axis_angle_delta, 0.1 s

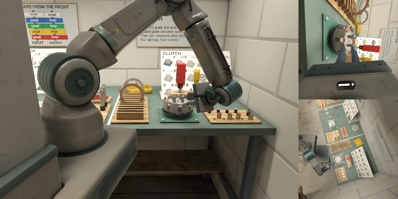R 497 -241 884, 70 60 -39, 29 25 92, 18. Base. Camera -351 -319 1155, 91 27 -31, 29 -96 1

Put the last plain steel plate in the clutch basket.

position: 0.0 -0.1 0.4; rotation: -0.63 0.78 0.00 8.9
base: 0.0 0.0 0.0
